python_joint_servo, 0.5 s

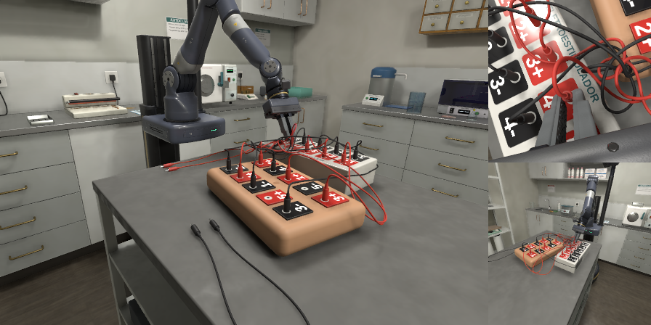R joints -11 42 90 -36 21 54, 619 62 958, 52 -11 -84, -22 -98 0, 11. Torso joints 549. Base. Camera 1148 -602 1170, -70 63 -34, 66 75 2
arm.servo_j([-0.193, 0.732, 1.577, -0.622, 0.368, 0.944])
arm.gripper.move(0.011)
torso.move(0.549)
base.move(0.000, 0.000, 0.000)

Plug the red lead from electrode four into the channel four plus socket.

arm.servo_j([-0.194, 0.772, 1.580, -0.689, 0.338, 1.017])
arm.gripper.move(0.000)
